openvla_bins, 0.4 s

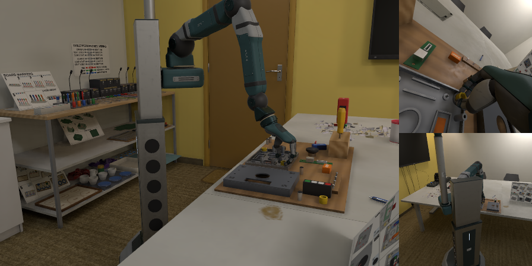R 307 100 1208, 1 98 22, 70 15 -70, 14, tips 16 30 124, 22 60 125, 4 60 125. Base. Camera 416, -1 -97 -22

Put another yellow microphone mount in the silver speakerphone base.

128 128 128 128 128 128 55 128 118 130 128 135 129 128 134 130 128 128 128
